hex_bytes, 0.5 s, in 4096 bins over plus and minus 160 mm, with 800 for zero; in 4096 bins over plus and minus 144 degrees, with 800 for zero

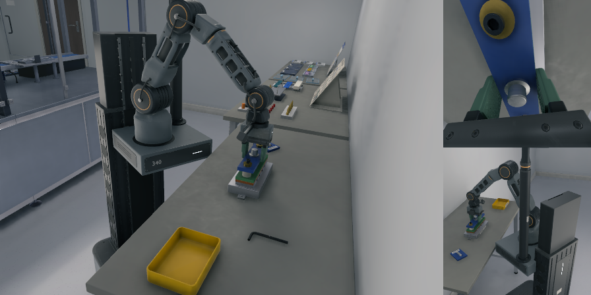R 130 424 899, 1 100 0, -94 1 35, 50. Base. Camera 520, 2 41 91, 100 -6 0

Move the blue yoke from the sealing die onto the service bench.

7FE80076B800800800937800800800
